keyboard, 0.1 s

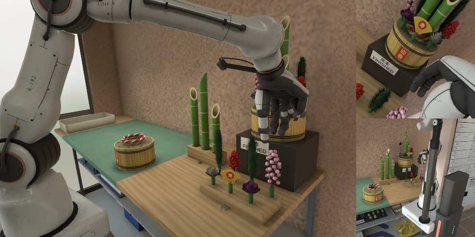R 263 206 602, -1 100 1, 73 0 69, 60, tips 21 26 177, 33 107 178, 9 108 178, -14 57 94, -30 55 85. Base. Camera 461, -2 23 97, 100 7 0

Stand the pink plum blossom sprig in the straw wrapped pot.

> d1 f7 s2 x1
